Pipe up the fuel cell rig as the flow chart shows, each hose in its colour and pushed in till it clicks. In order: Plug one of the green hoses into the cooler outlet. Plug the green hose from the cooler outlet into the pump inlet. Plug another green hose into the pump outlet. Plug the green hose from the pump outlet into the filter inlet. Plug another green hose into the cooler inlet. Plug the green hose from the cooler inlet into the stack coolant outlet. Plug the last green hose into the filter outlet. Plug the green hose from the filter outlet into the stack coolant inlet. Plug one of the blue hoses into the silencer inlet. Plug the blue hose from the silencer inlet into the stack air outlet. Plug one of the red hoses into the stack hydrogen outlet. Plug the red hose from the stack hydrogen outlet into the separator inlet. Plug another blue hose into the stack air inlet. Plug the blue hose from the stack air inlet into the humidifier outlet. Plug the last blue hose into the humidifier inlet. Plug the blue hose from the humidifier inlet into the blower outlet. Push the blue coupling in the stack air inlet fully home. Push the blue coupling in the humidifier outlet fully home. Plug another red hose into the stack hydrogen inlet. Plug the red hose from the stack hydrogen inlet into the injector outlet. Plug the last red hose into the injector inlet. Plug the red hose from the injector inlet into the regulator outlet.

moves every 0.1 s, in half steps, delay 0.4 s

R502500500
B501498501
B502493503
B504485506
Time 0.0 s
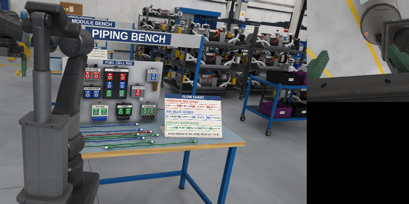C517 R349575542500600500600500498110e432528503

B506477509
B508469512
B510462514
B512456517
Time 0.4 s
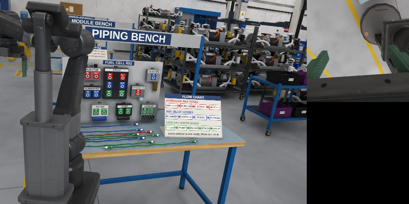C517 R351575542500600500600500499110e435528504

B513451519
B515445521
B516441523
B518437525
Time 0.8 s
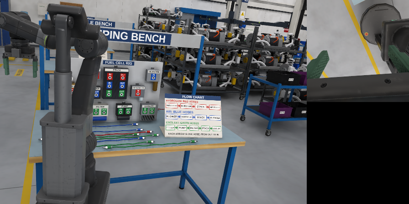C517 R365575543500600500600500503110e450528508

B519434526
B519431527
B519430527
B520430527
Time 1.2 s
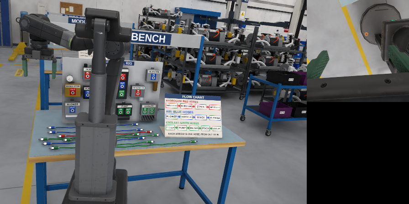C517 R387575546500600500600500509110e474528517

B520430527
B519431527
B519434526
B518437525
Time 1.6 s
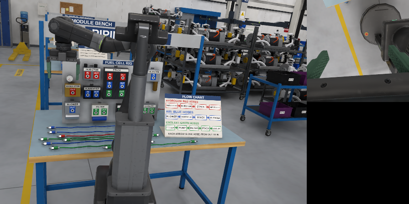C517 R412575551500600500598500517110e501528529

B517440523
B515444522
B514450520
B512456517
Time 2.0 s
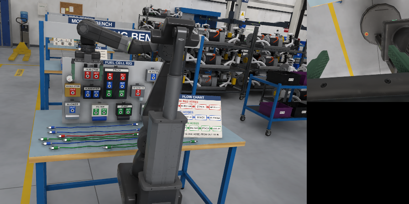C517 R436575558500600500597500525110e526528543

B510462515
B508468512
R498500499 B506475509
B504483506
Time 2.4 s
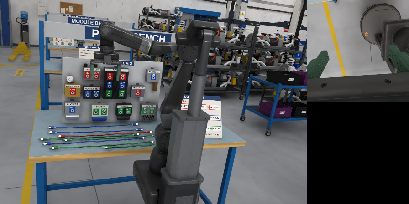C517 R454575564500600500595500531110e545528555

B503492504
hold
hold
hold
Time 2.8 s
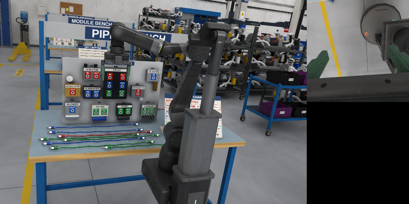C517 R463575568500600500594500533110e554528561

hold
hold
hold
R491498533508500500500
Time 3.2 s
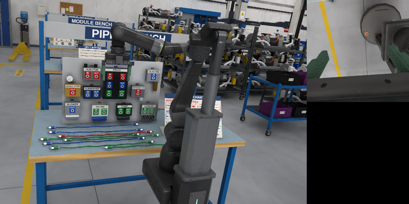C517 R463575568500600500594500534110e554528561

R479496565518500503500
R476496591526500505500
R480494605529500508500
R482494613532500511500
R484494614532500511500
